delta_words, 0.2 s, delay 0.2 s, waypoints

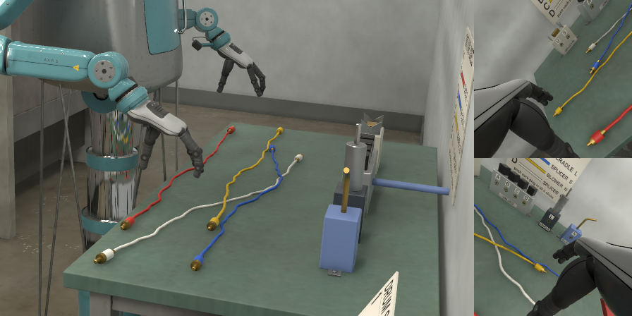R -102 451 1414, 11 99 9, 95 -7 -32, 96, tips 15 -12 123, 21 106 124, 4 106 125. L 36 440 2139, 6 99 12, -97 3 24, 96, tips 15 12 123, 21 -106 124, 4 -106 125. Base. Camera 567, 2 29 96, 100 -6 0

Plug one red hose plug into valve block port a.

R left 49 up 6 near 41 tipnear 10 ccw 2 tipleft 5t500500500 L right 1 B501500500
